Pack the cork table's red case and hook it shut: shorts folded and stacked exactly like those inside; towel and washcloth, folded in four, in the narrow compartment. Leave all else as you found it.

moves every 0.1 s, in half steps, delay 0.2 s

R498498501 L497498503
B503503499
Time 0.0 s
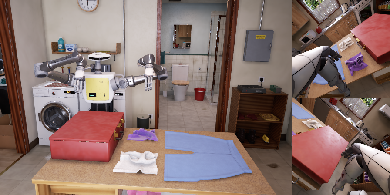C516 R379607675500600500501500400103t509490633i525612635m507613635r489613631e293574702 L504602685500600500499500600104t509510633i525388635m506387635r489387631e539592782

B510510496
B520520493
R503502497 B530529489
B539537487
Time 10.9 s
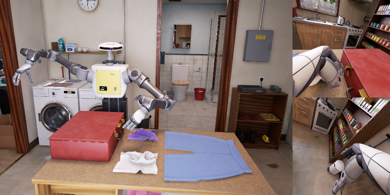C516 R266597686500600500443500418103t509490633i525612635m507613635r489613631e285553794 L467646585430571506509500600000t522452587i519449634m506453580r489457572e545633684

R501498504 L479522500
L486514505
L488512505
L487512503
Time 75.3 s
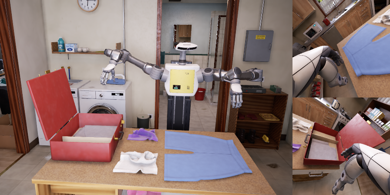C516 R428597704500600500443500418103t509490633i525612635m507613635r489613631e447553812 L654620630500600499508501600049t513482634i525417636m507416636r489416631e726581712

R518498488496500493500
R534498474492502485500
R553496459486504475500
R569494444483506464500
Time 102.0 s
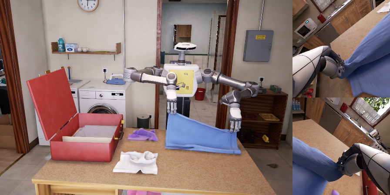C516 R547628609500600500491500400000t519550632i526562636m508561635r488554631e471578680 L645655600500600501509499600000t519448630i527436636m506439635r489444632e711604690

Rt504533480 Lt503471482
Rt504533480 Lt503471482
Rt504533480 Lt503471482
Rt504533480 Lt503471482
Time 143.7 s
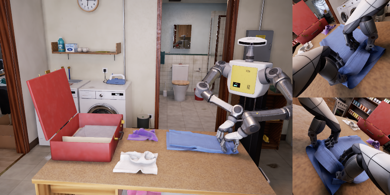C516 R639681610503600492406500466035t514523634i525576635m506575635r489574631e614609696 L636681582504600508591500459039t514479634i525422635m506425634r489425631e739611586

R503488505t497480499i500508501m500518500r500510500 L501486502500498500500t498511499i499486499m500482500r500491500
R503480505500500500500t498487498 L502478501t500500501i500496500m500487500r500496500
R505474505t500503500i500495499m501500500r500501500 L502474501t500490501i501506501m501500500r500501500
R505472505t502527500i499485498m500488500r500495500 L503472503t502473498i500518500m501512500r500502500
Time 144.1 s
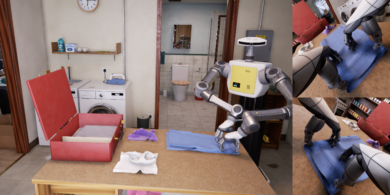C516 R639679610503600492406500466073t511501632i525586636m506596635r489587631e613608696 L636679582504600508592500460072t512492633i524405634m506403634r489412631e740609585

R503474503t503543495i498478495m500483498r500494500e497482495 L503474503t503461491i499524497m500518498
R501482502501500498500t499495501i500508501m500500501r500502500 L502482501t499506501i501499501m500499501r500499500
Rt497483501m500503501r500505500 Lm500496502
Rt497484502i501516502m500503501 Lt496522503i501489501m500498501
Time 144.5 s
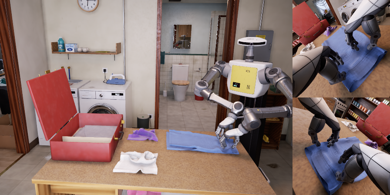C516 R640674611503600492406501466031t515530632i524571633m506584634r489583631e612605695 L637674582504600508592500460027t517463631i524425634m506415634r489414631e741607584

Rt500501500i500504500m500498500r500501500 Lt499505500i500500499m500506500r500502500
Rt500503500i500501500m500499500r500501500 Lt500502500i500499500m500502500r500499500
Lr500499500
Lm500499500
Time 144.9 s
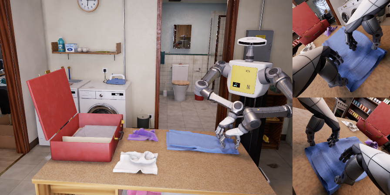C516 R640674611504600492406501466055t513515634i525586636m506586635r489587631e612605695 L637674582504600508592500460054t513484634i525414635m506414635r489414631e741607584

hold
L501500504
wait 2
L501496502
R506498502502502499500 L507496504499500498500
R520498501506502493500 L519498505494498492500
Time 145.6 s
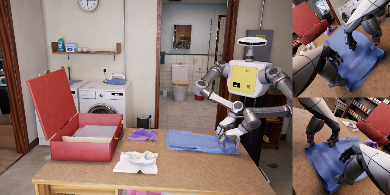C516 R640674611504600492406501466055t513515634i525586636m506586635r489588631e612605695 L637674582504600508592500460055t513485634i525413636m506413635r489413631e741607584

R534498499507504490500 L531498507491496489500
R538498498508504488500 L538498506489496487500
R534502499507504490500 L533502507491498489500
R518510501 L517510505494500492500
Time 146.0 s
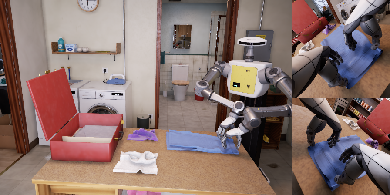C516 R644674610509600496405507468055t513515634i525586636m506586635r489588631e615606693 L641674582509600503592493462055t513485634i525413636m506413635r489413631e745605583

R508518502 L508518502
R501522502501500498500 L501522502
R501518502 L503518503
R503510503
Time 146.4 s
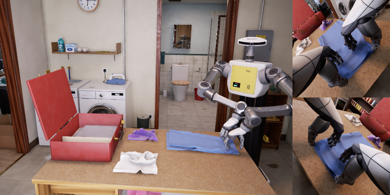C516 R648677610513599499405512470055t513515634i525586636m506586635r489588631e618608692 L645677582514599500592487463055t513485634i525413636m506413635r489413631e745606584

L501500502
hold
R499498504 L499500504
hold
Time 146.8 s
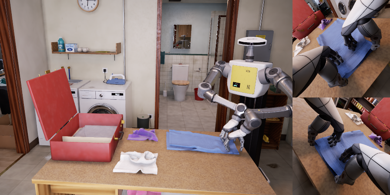C516 R648679610513599499406512470055t513515634i525586636m506587635r489588631e618609692 L645679582514599500592487463055t513485634i525413636m506413635r489413631e745606584

hold
R499498504 Lm500499500
hold
hold
R499498502
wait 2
R501500502 L499502502i500500499
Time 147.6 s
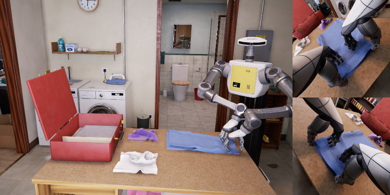C516 R648679610513599499406512470055t513515634i525586636m506587635r489588631e618609693 L645679583514599500592487463055t513485634i525413636m506414635r489413631e745606584

R501502502
R501504502 L501502504
R501506502 L501502502m500498501
L501504502
hold
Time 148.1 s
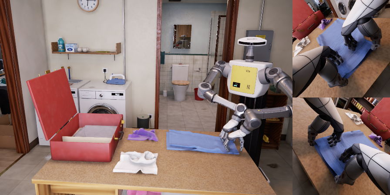C516 R648680610513599499405512470054t513515634i525586636m506586635r489588631e618609693 L645679583514599500592487463055t513485634i525414635m506414635r489413631e745607584

Ri500501500 Li500500501m500497501
R501504502m500501501 L501504502
hold
Ri501501500
Lm501496502
hold
R501504502i500502500
Rm501502501 Li500499500
hold
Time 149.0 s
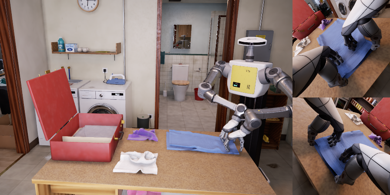C516 R648680610512599499405511470054t513515634i525586635m507586635r489587631e618609692 L645679583513599500592488463054t513485634i525414635m507414635r489413631e745607584

Lm500495501
Rt500501500i501500500m500500501r500499500 Lt500499500i500501500m500498501r500501500
Rt500505500i500498500m500499500r500495500 L501506502t500496500i500502500m500501500r500505500
R501506502t501512499i499494500m500497500r500493500 Lt500499500i500501500r500501500
R501506502499500496500t502522496i499488499m500493499 Lt500499500r500503500
R503504503t502529492i499482497m500490498r500495500 Lt500492499i500505500m500502500r500505500
Rt501520494i499484497m500490499r500495500 Lt500499500i500501500m500500501r500501500
Rt499506499i499491499m500493500r500493500 L503504503499498496500t500498500i500504500m500503501r500502500
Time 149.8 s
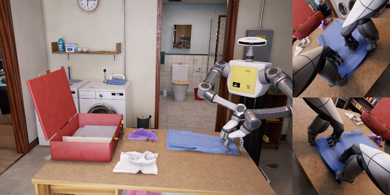C516 R648680610513599498405512470031t516533632i525579635m507581634r489581631e618609693 L645679583513599500592488462051t513483634i525415635m507416635r489416631e745607584

R503502503501498496500t497494504i500499501r500492500 Lt500498500i500505500m500504500r500502500
R503504503t497492504i500501501 Li499502500m500501500r500504500
R501504502501500496500t498492503i501502501m500498501r500498500 L504506501499500496500t501485497i499508499m500504499r500504500
Rt498491502i501504501m500499501r500501500 Lt500499500i500503500m500502500r500502500
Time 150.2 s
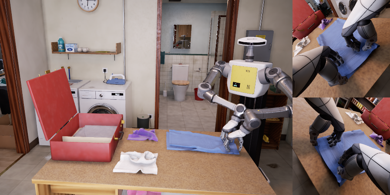C516 R648680610515599499406513469014t517540631i524568634m507574634r489572631e618610693 L645679583514599500592487463043t514478634i525419635m507419635r489420631e745607584

R503506503501500496500t498489502i501506501m500501501r500504500 L504506499497500495500t500499501i500505500m500504501r500503500
R503506503t499493502i501505502m500499501r500501500 L504504499t500502501i500504500m500503501r500504500
R503506503501500496500 L504506501497500495500t500498500i500505500m500504500r500504500
R501506502501500496500t500503500i500503501m500500501r500498500 Lt500497500i500505500m500505500r500504500
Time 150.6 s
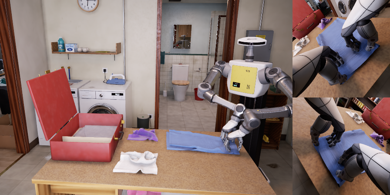C516 R648680610516599499406515469026t515529634i524570634m507575634r489574631e618610693 L645679583515599499592486463035t515473634i525422635m507422635r489424631e744607584

R501506502502500494500t501513497i500498499m500497499r500495500 L504506499498500493500t501497500i500505500r500503500
R501504502502500494500t502520494i499493498m499495499 Lt501497500i500506500m500504500r500503500
R501504502502500494500t503526490i499488496m499492498 L504506499498500493500t501497500i499506499m500504500r500503500
R503504505502500494500t502525488i498486495m499491497 L504506499498500493500t501497500i499506499m500504500r500504500
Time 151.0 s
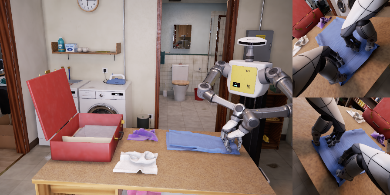C516 R648680610517598500406517469017t516537633i524568634m507574634r489570631e618610693 L645679583517599499591484463028t515470634i525426636m507426635r489428631e743607584

R503504505502500494500t501520490i499486495m500491497r500498500 L504506499496498493500i499506500m500504501
R503502503502500494500t500514493i499488496m500494499 L506504500496498493500t500497500m500504500r500503500
R501502502502500494500t496481508i501506503m501506504r500498500 L506504500496500493500t500497500i500506499m500504500r500503500
R501502502502500494500t496483507i500503502m500504504r500497500 L504506499498500493500t501497500i500506499m500505500r500504500
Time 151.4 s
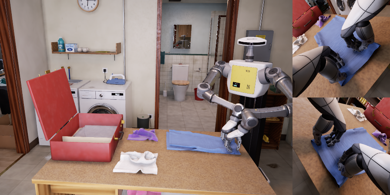C516 R648680610521598501407520470000t520555627i525562633m506563631r489568631e617610694 L645679583521598498591480464020t516467634i525430636m507431635r489432632e741606584

R501504502502500494500t497487506i500501502m500500503r500496500 L502506499498500493500t501497500i500506499
R501504502502500492500t499497502r500496500 L504506499496500493500t501497500i499505500m500504500r500503500
R501504502502500492500t500501501i501499501m500497501r500496500 L504506499496500493500t501497500i499505500m499505500r500503500
R501506502502500492500t500505499m501500500r500496500 L504506499496500493500t501496500i500505500r500503500
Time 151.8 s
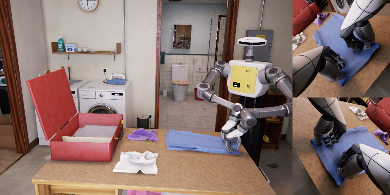C516 R648680610525597502408524470007t517539634i524562635m506564635r489564631e616610694 L645680583524597496590476464011t516463634i525436635m507435635r489436632e739606584

R501506502504500493500t502521492i499491497m500496498r500496500 L505508497496500493500i500506499m500505500r500506500
R503506503504500493500t504534484i497484493m500492497r500497500 L505508497496500493500t501496500i500507499m500504500r500506500
Rt504534480i496481491m499490496 L504506499498498493500t501496500i499502499m500504500r500506500
R505502504t503530482 Lt501496500m500504500r500506499
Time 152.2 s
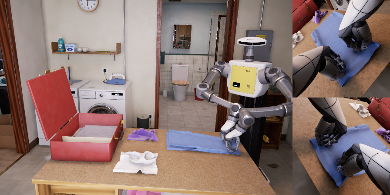C516 R648680610529596504409529471000t519551631i525559634m506559633r489559632e616610695 L644680583528596494589472464003t517460634i526440636m507441635r489442632e737605584

Rt503528483r500499500 L507506498t501495500m500505500
R499498502500500500500t497484507i494502502m501506504r500497500 L501498502500500500500t501494500i500499500
R499498502t497484509i494500502m501504505r500495500 Lt501493500m500499500
Ri495498501r500494500 Lt501488496i499504499m500504498
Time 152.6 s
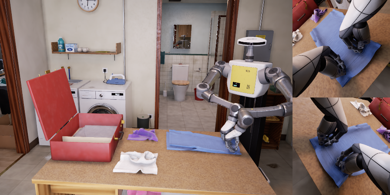C516 R648681610530595504409529471000t521561627i530557634m506554631r489557632e616610695 L645680583529596494589471464000t517458635i525441635m507443636r489448631e737605584

Rt498492505i497494500m500498502 Lt503473488i498513495m499509496
Rt499494504i497493499m500497501 Lt505462479i496520491m499514493
Ri497492498m500496500 L500502500t505461476i496521489m499515492
Rt500509496i495486495m500495498 L500500500t505465478i493520490
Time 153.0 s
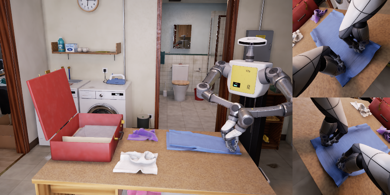C516 R648680610530595504409529470000t519555633i528558637m506554635r489552632e616610695 L645680583529596494589471464000t519448633i528443635m506448634r489448631e737605584

Rt503525486i492477490m499490494 Lt503474482m499505498
Rt505536477i490471485m499487492 Lt503474483
Rt504534479i489471486 Lt503475483i492524489
Rt504532480m500496498 Lt503474483
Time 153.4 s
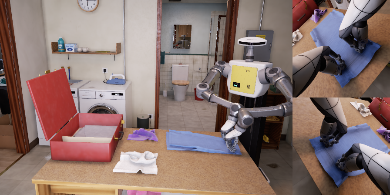C516 R648680610530595504409529470000t520559631i529557637m505545631r489551632e616610695 L645680583529596494589471464000t521440629i528440636m505457629r489449631e736605584

Rt504531480 Lt503475483
Rt504532479i489472486 Lt503475483
Rt504532480 Lt502475483i491522489
Rt504532480 Lt502475483
Rt504531480 Lt502475483
Rt504531480 Lt502475483
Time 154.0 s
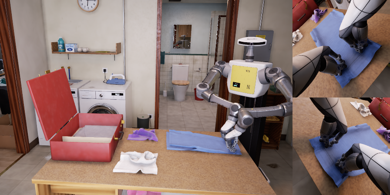C516 R648680610530595504409529470000t520560631i529557637m505541629r489551632e616610695 L644680583529596494589471464000t521439629i529441635m505457629r489449631e736605584

Rt504531480 Lt502475483
Rt504531480 Lt502475483
Rt504531480 Lt502475483
Rt504531480 Lt502475483
Rt504531480 Lt502475483
Rt504531480 Lt502475483
Rt504531480 Lt502475483
Rt504531480 Lt502475483
Rt504531480 Lt502475483
Rt504531480 Lt502475483
Rt504531480 Lt502475483
Rt504531480 Lt502475483
Rt504531480 Lt502475483
Rt504531480 Lt502475483
Rt504531480 Lt502475483
Rt504531480 Lt502475483
Rt504531480 Lt502475483
Rt504531480 Lt502475483
Rt504531480 Lt502475483
Rt504531480 Lt502475483
Rt504531480 Lt502475483
Rt504531480 Lt502475483
Rt504531480 Lt502475483
Rt504531480 Lt502475483
Rt504531480 Lt502475483
Rt504531480 Lt502475483
Rt504531480 Lt502475483
Rt504531480 Lt502475483
Rt504531480 Lt502475483
Rt504531480 Lt502475483
Rt504531480 Lt502475483
Rt504531480 Lt502475483
Rt504531480 Lt502475483
Rt504531480 Lt502475483
Rt504531480 Lt502475483
Rt504531480 Lt502475483
Rt504531480 Lt502475483
Rt504531480 Lt502475483
Rt504531480 Lt502475483
Rt504531480 Lt502475483
Rt504531480 Lt502475483
R499502502499500502500t503531480i489473487 L501500502499500502500t502476483m500499500r500499501
R499502504498500508500t501520488i491479490m500504501r500503500 L501502502502500507500t501486491i492517492m501496502r500497501
R499502504496500513500t499503498i494487495m500507504r500502500 L502502501505500514500t498502500i494510496m501491504r500495501
R499502504495500517500t497486503i496498498m501512505r500505500 L502502499506500516500t496518505i496500500m501484506r500491500
R501502502496500515500t498488503i496497499m501510505r500502500 L502502499505500514500t497515505i498504500m501489505r500496500
R501502504496500513500t498487503i496500499m501510503r500505500 L502502501503500511500t497516504i498500499m500489503r500495500
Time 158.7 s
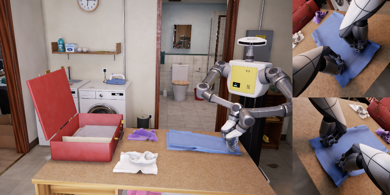C516 R648680610524597502408523470000t520558632i529557636m505546632r489553631e616610694 L645680583523597497590477464000t520443630i527439636m506452631r489445631e740606584

R499502504497502512500t498489503i496498498m501506502r500502500 L500502500503500511500t498510503i498501499r500498500
R499502504497502510500t498487503i496501498m500509502r500504500 L502502501504500509500t499508500i498496499m500490501r500495500
R499502504497500510500t498489503i497498498m500507502r500501500 L502500501504500509500t499503500i499497500m501493502r500498500
R501502504498500508500t498488502i497501498m500510502r500504500 L502500501502500507500t499506500i499493500m501490502r500496500
